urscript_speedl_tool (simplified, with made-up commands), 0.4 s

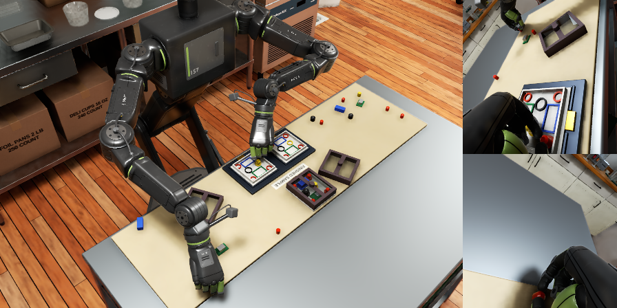R -47 1106 594, 1 100 1, 36 1 -93, 2, tips 18 34 106, 18 57 108, 6 44 69, -10 40 61, -21 39 56. L 80 1084 1049, 1 100 0, 15 0 99, 0, tips 18 -35 106, 18 -56 108, 6 -43 67, -10 -41 60, -21 -40 54. Base. Camera 1122, 0 72 70, 100 0 0

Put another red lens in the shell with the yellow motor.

right: speedl(in_tool([0.000, 0.000, 0.000, 0.00, 0.00, 0.00]), a=5)
right: rq_move(255)
right: set_thumb([0.000, 0.000, 0.000])
right: set_index([0.000, 0.000, 0.000])
right: set_middle([0.000, 0.000, 0.000])
right: set_ring([0.000, 0.002, -0.003])
right: set_little([0.000, 0.000, 0.000])
left: speedl(in_tool([-0.001, 0.000, 0.005, 0.00, 0.00, 0.00]), a=5)
left: rq_move(242)
left: set_thumb([-0.002, 0.017, 0.003])
left: set_index([-0.003, -0.017, 0.003])
left: set_middle([0.000, 0.000, 0.000])
left: set_ring([0.000, 0.000, -0.003])
left: set_little([-0.001, 0.000, -0.003])
set_base([0.000, 0.000, 0.000])
